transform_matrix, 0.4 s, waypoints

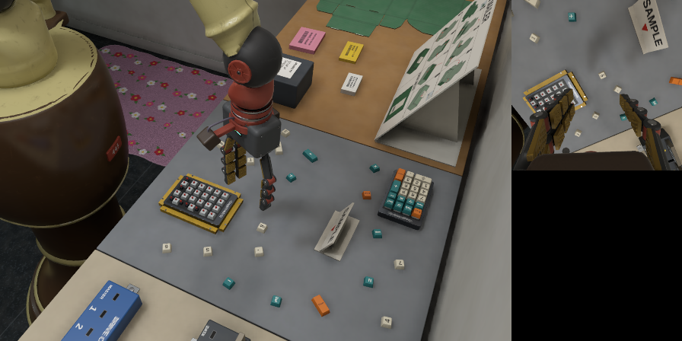R 551 -100 137, -2 0 -100, 81 -58 -2, 75. Base. Camera 708 -622 779, -18 65 -74, 96 27 0
matrix: 0.581 0.814 -0.021 0.551 0.814 -0.581 0.000 -0.100 -0.012 -0.017 -1.000 0.137; gripper: 0.075
base: 0.000 0.000 0.000

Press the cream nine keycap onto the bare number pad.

matrix: 0.219 0.976 -0.007 0.573 0.976 -0.219 0.002 -0.091 0.001 -0.007 -1.000 0.054; gripper: 0.027
